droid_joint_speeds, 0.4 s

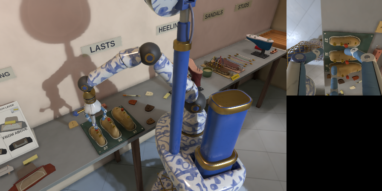R joints -71 33 5 87 -5 60 85, 212 491 194, 3 -1 -100, 99 -14 3, 62, tips 0 -40 147, 33 19 147, -34 19 147. Torso joints 535. Base. Camera -599 425 922, 78 -20 -59, -28 -96 -5

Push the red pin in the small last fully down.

[-0.24, -0.32, 0.06, 0.33, 0.00, 0.00, 0.31, 0.17, 0.000, -0.056, 0.001, 0.047, 0.029, 0.001, -0.047, 0.029, 0.001, 0.000, 0.000, 0.000, 0.000]
